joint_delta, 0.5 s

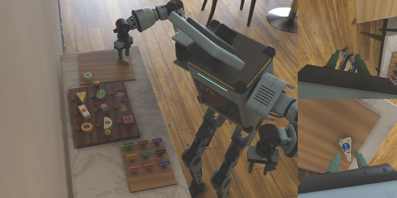R joints 106 134 -96 107 -88 77 59, 102 -679 63, 0 0 -100, -100 -5 0, 44. L joints -27 92 67 132 102 -101 -98, 328 392 182, 0 0 -100, 59 -81 0, 48. Torso joints 428. Base. Camera 1306 750 1441, -52 -52 -68, -72 70 1

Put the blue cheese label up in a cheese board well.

R514489449491480462503500 L502500502500501498500500 T499 B500500500
